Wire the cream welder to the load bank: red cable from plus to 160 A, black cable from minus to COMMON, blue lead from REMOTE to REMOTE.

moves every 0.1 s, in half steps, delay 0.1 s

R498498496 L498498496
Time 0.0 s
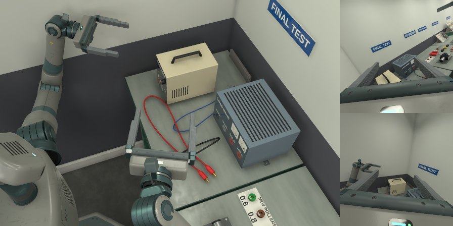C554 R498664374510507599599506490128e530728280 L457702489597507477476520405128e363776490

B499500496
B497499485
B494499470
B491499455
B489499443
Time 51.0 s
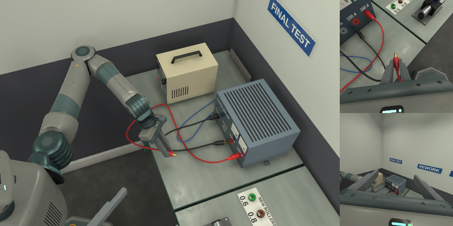C554 R490664312557507582582506443128e472728213 L496787414541587474466488407019e409731492

L405494636496470502500e303528472
L410496640496470502500
L411498641496470502500
L411498644499472501500e345518444
L419500645499472501500e372516445
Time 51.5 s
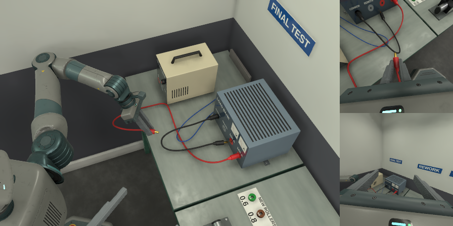C554 R490664312557507582582506443128e472728213 L478786441545587479485485402019e369736487

L433504647497472500500e394516449
L456510652497470500500e432510465
L477516658497470500500e468506482
L494520663497470500500e496510496
L506522665499470501500e514506508
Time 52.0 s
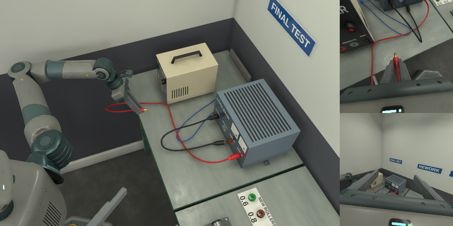C554 R490664312557507582582506443128e472729213 L466788470548587486504482402019e349739478

L511524665500470500500e526510513
L515526661500470500500e539508520
L519524648499474499500e543510521
L524522628499478499500
L528520596501484499500
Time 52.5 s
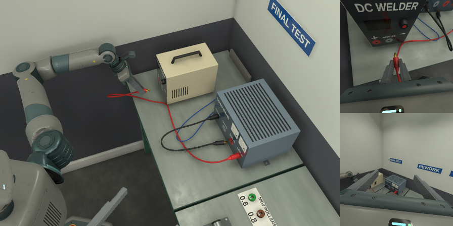C554 R490664312557507582582506443128e472729213 L468793502550587493523479405019e354741480

L533516565
L527512536503494500500
L521506519
hold
hold
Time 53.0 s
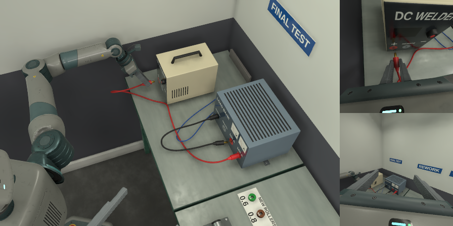C554 R490664312557507582582506443128e472728213 L474797516550586497530479407019e362741484

hold
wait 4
L501498499
L504496501
L509496502
L512496505500498500500
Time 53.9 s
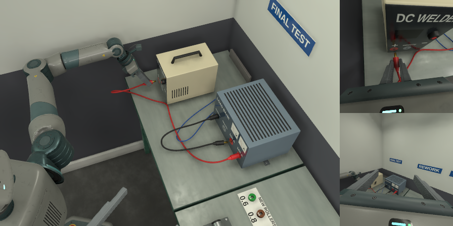C554 R490664312557507582582506443128e472728213 L475797516550586497530479407019e363741484

L512496505
L512496505
L512496505
L512498505
L512498505
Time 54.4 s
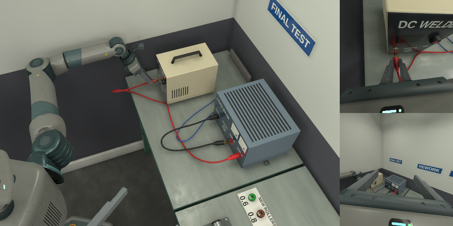C554 R490664312557507582582506443128e472728213 L477797517550586497531479407019e365740485

L511498502
L511496502e513506504
L514494502
L516494504
L517492505
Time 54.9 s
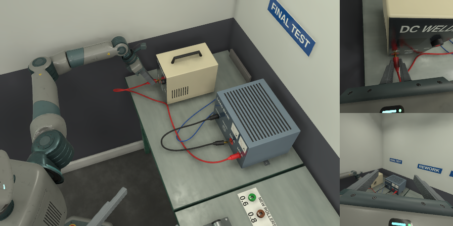C554 R490664312557507582582506443128e472729213 L479797518549587497531479407019e368740486

L517492505
L517492505
L517492505
L520492508
L523492507
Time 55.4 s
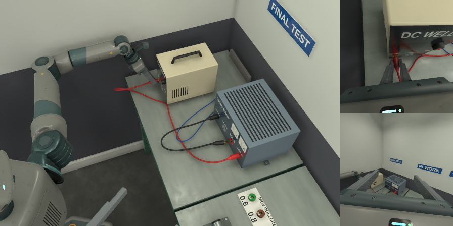C554 R489664312557507582582506443128e472728213 L481797519548587496531479407019e371740487

L527494509
L527494509
hold
L517494505
L513494504
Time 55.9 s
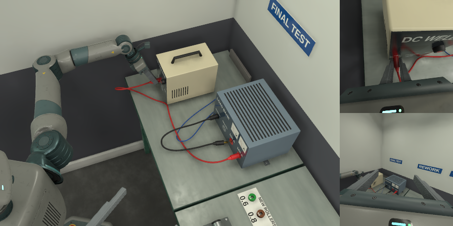C554 R489664312557507582582506443128e472729213 L483797519548588496531479407019e373740488

L509494502
L504492501
L500492500
L496492499
L494492497
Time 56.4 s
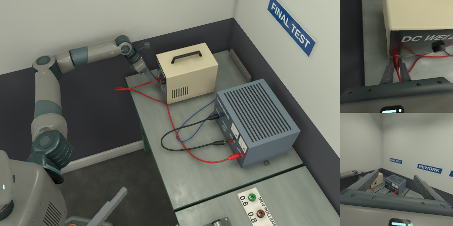C554 R490664312557507582582506443128e472729213 L483797519549587497531479407019e372740488

hold
L496492496501500496500
hold
hold
hold
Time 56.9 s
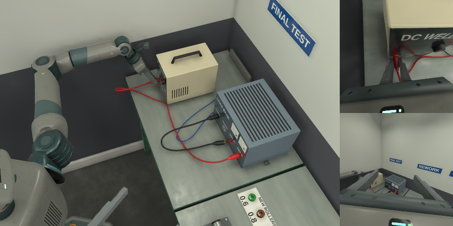C554 R490664312557507582582506443128e472728213 L483797519550587497531480407019e371740487

L494488497500500497510
L491480498500500497511
L486464498e490504496
L484454494
L483444474501502501500
L485440445504504501504
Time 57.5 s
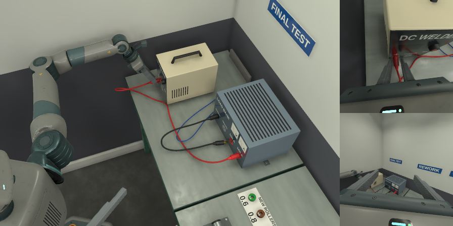C554 R490664312557507582582506443128e472728213 L481793519551586497531479407030e369740486

L490450404504506501500e468488490
L497462370506506500500e471492490
L500478346507508501500e480492492
L505486331507508501503e490490496
L508488326507510501500e499488501
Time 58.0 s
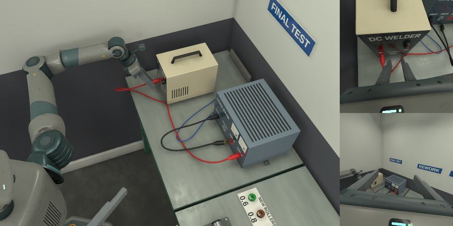C554 R490664312557507582582506443128e472729213 L480784501550587499528483406034e363737485

L511490325507510501500e519488509
L522492333507510501500e549486518
L540496347507510501504e580488528
L572500368506510500500
L601506389506510500500
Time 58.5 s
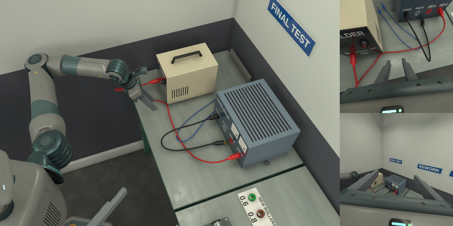C554 R490664312557507582582506443128e472728213 L483783468549587501522489403041e368735487

L628508408506510500500
L647510420508508500504
L655512425508508500500
L658512428508508500500
L658512428507510498500
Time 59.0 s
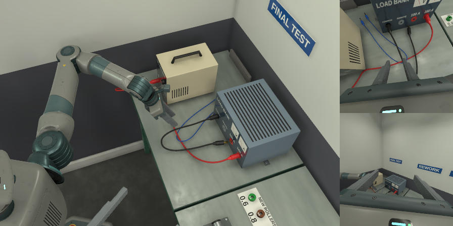C554 R490664312557507582582506443128e472728213 L511785449549587503516494401045e410730492

L657512429508510497503
L647518437508508497500
L631526446507506498500e643500457
L602534460506504497500
L572538474503504497500
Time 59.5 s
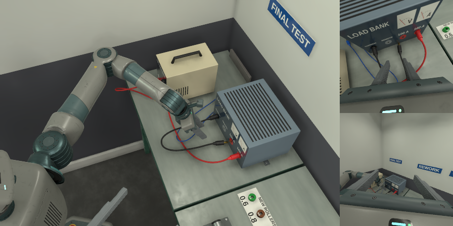C554 R490664312557507582582506443128e472728213 L538789437549587504511499401048e438729486

L542536487
L521526495
L507514498
hold
hold
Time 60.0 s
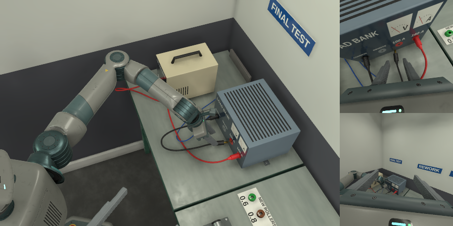C554 R490664312557507582582506443128e472728213 L548796434550587505509500400048e447730482

hold
hold
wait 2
L510504501501500499480
L523512502
L536528503501500496500
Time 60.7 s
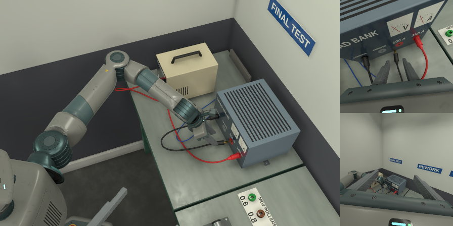C554 R490664312557507582582506443128e472728213 L549797434550586505509500400028e448731482

L540540504e532506486
L533550503501500496500
L521550503
L510538501
L503526500
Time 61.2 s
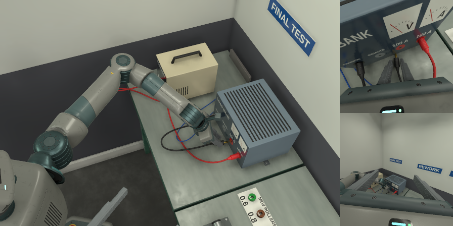C554 R490664312557507582582506443128e472728213 L556806435552585505509501400028e452732480

hold
hold
hold
hold
L499500499500500500472
hold
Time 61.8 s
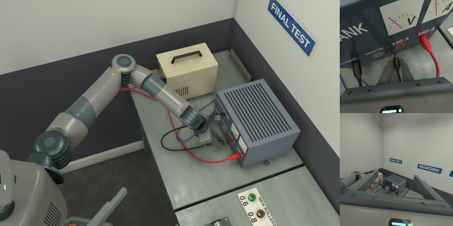C554 R490664312557507582582506443128e472728213 L556808435552585505509500400023e452733480

hold
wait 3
L493492499500498500500
L484482496500496503500
L470462494500492506500
L453440495499488507500
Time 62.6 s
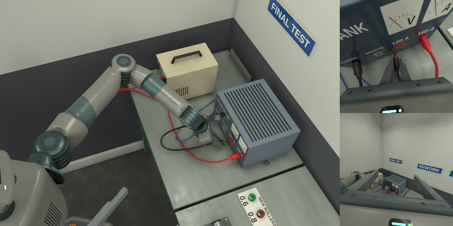C554 R490664312557507582582506443128e472728213 L554806435551586506511500401019e452732480

L431420502499486507500
L411408514499486507500
L394402533499488504500
L382406549499490504500
L371420564500492503500
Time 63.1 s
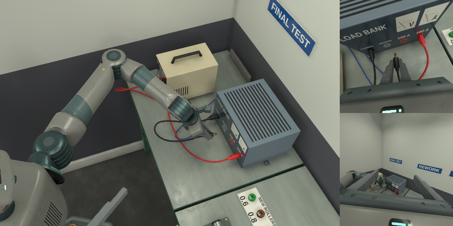C554 R490664312557507582582506443128e472728213 L540791437548587509519500402019e444730484

L364440574500492503500
L359462583501492501500e344508534
L357482588501492501500e333516523
L354494591501492501500e324524515
L355500593499492501500e322526502
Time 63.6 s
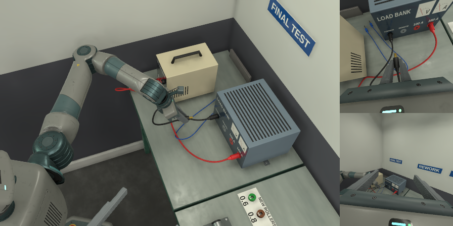C554 R490664312557507582582506443128e472728213 L514782453547587512524500403019e415730491

L361510598499492501500e318524491
L371522605e324522479
L387536614501494501500e344518471
L405548619501492501500e368514469
L430556615501492501500e403512473
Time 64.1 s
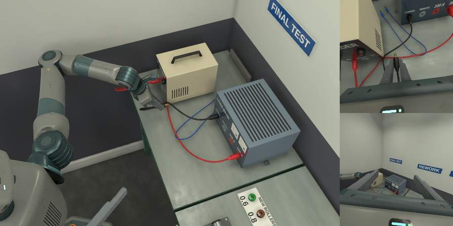C554 R490664312557507582582506443128e472728213 L489786473546588513528500404019e379735490

L452556605e433512479
L478546583501496501500
L497536560
L509522535
L511512518503498500500
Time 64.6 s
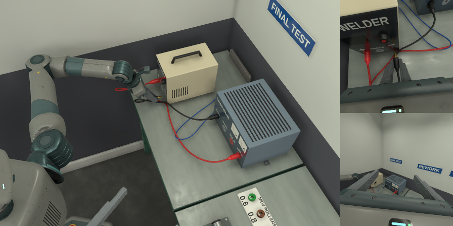C554 R490664312557507582582506443128e472728213 L482796491545588515531500405019e366737486

hold
L504500501
hold
hold
hold
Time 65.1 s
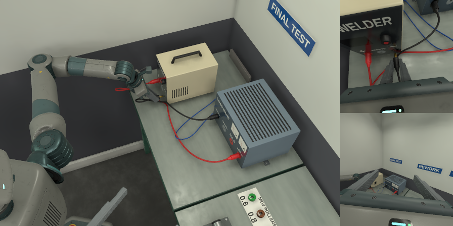C554 R490664312557507582582506443128e472728213 L484797493545588516532501405019e368736487

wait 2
L500496500
L504498501499500499500
L509498502
L510498504
L510498504
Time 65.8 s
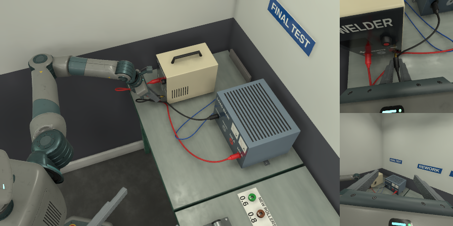C554 R490664312557507582582506443128e472728213 L485797493545588515532500405019e369736487

L510498504500498500500
L513498504
L513498504
L513496504
L513498504
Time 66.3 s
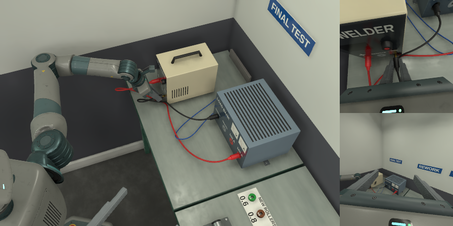C554 R490664312557507582582506443128e472728213 L487797494545588515533500406019e372736488

L514500505
L514500505
L516500506
L516500506
L517500505
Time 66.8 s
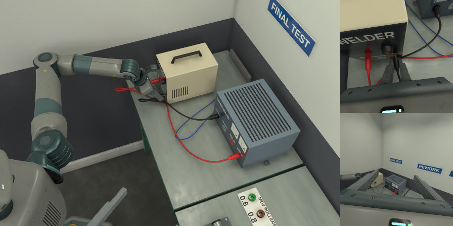C554 R490664312557507582582506443128e472728213 L489797494545588515533500406019e374736488

L520500508e520508505
L524500509e520510505
L529500510e520508505
L530500511e517504505
Le517498505
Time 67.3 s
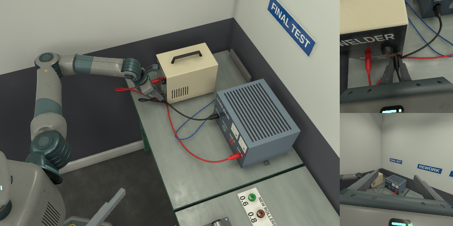C554 R489664311557507582582506443128e472729213 L489797494543589515533500406019e376736489

L501502501500500500500
hold
hold
hold
hold
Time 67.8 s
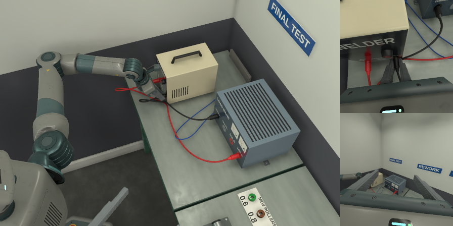C554 R490664312557507582582506443128e472729213 L491797495543589515533500406019e377736489

hold
hold
L493498496
hold
hold
hold
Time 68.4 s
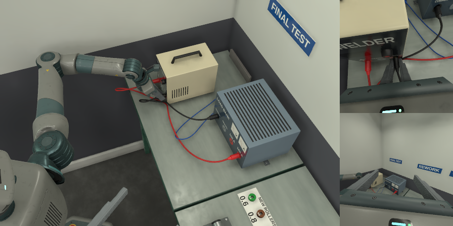C554 R490664312557507582582506443128e472728213 L491797495544589515533500406019e376736489

L490496496499500501510
L488488495499500501511
L487472493
L487454491500500500500
L482440475500496500500
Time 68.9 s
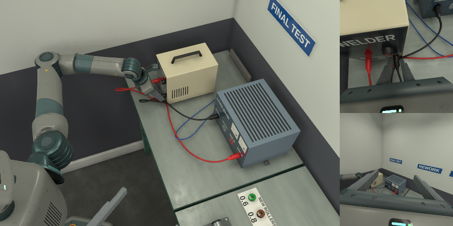C554 R489664312557507582582506443128e472728213 L489795494543589515533500406030e375735489

L478434456501492499505e491498498
L484440428501486499500
L497454408501480499503
L527472394501474499500
L555488390501472499503
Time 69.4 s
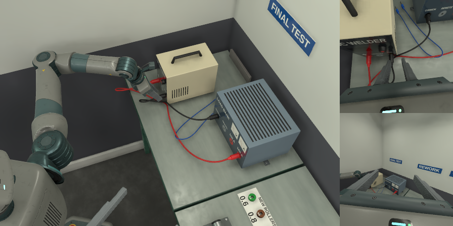C554 R490664312557507582582506443128e472728213 L487785485543589518539500408038e375734489

L580496389501470496500e661486520
L594502388501470496503e686488513
L601502389501470496500e702488501
L604504389503470497503
L600506394503470497500
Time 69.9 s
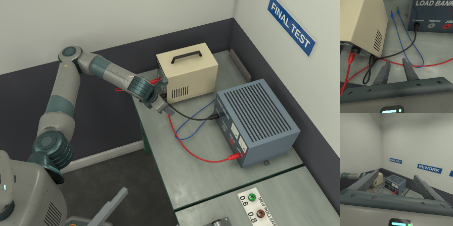C554 R490664312557507582582506443128e472728213 L501784464540588527556500417044e404731492

L596510401503472497500
L581514417500476497500
L565518438500482497500
L542518463
L522516482501494499500
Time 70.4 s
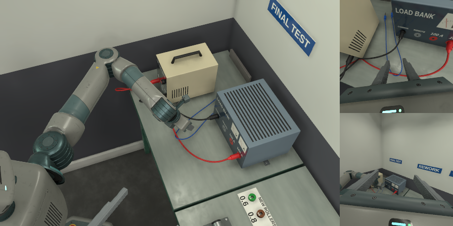C554 R490664312557507582582506443128e472728213 L521787445535587535571500430047e442729485

L508510494
L503504497
hold
hold
hold
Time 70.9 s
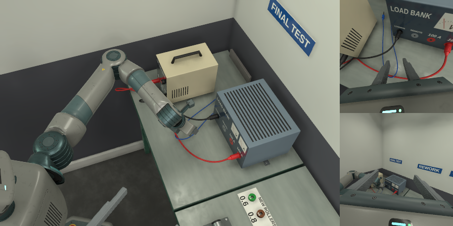C554 R490664312557507582582506443128e472728213 L523789444535587536572500431047e444730484

hold
hold
hold
hold
L496496502
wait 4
L503512503500500500495
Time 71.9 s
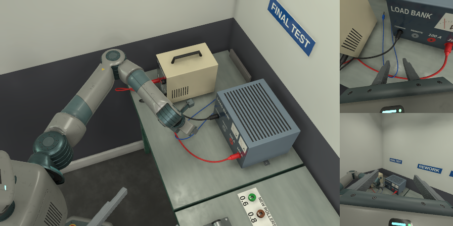C554 R490664312557507582582506443128e472728213 L523789444535587536572500431047e444730484

L509528508500500500485
L515554516
L519572520
L516578518
L512574511
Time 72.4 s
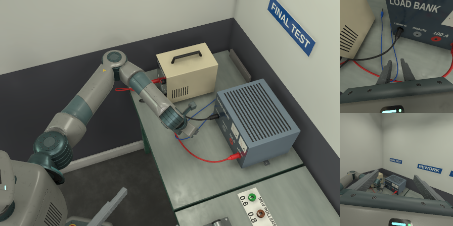C554 R490664312557507582582506443128e472728213 L525798447534587536572500431032e444731484

L504556504
L500538500500500500497
L499518499499500499497
hold
hold
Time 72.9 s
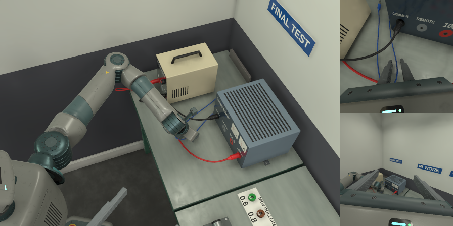C554 R490664312557507582582506443128e472728213 L527808448534587536572500431029e445733483

L499498499500500500471
hold
hold
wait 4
L497492497
L495486493
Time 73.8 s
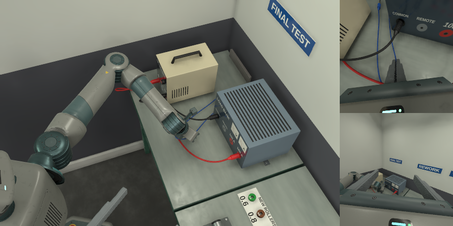C554 R490664312557507582582506443128e472728213 L527808448534587536572500431003e445733483

L495472485
L492464473
L488464454500498500500e531490487
L482470434500496500500
L478480415
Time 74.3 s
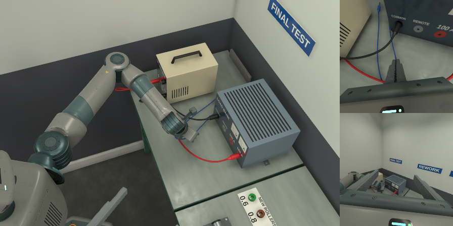C554 R490664312557507582582506443128e472728213 L526803444535587536572500431003e446733483

L475486403500494500500
L473494396501494501500
L471496395501492501500e591506442
L471496392500492500500e592500438
L471494392500492500500e593502431
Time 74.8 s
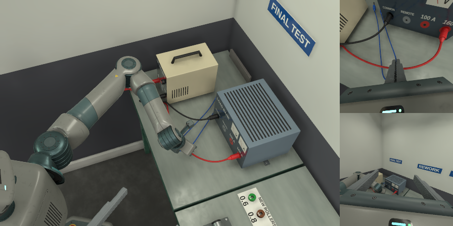C554 R490664312557507582582506443128e472728213 L521801426533587537575500434003e460733475

L473494391
L473496391
L471498389500504500500e586502418
L470500388499508501500e583484416
L467500388499512501500e582466410
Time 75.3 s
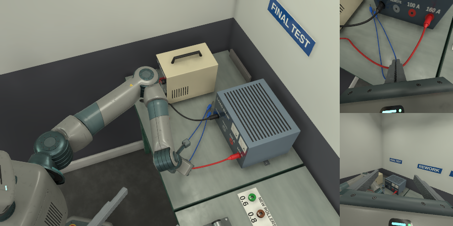C554 R490664312557507582582506443128e472728213 L517801405532586539577499436003e477734461

L467500388500514503500e577464407
L465500387499516504500e573468399
L464504385497518506500e568466397
L473504396499514501500e561472401
L478510409499512501500e551486403
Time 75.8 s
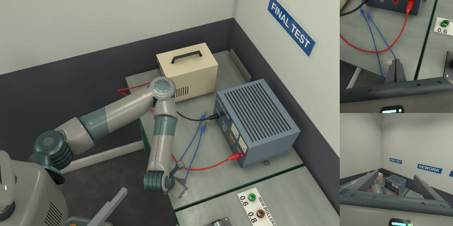C554 R490664312557507582582506443128e472728213 L511801381536587535570500429003e495726439

L481518426500508500500
L483524441500506500500
L487524458500506500500
L492518473500504500527
L495510485
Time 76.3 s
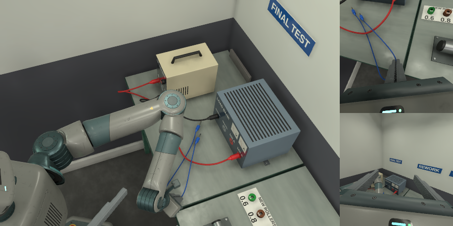C554 R490664312557507582582506443128e472728213 L508805369537587534567500426003e501728427

hold
hold
L499496499
L497488500
L499478501
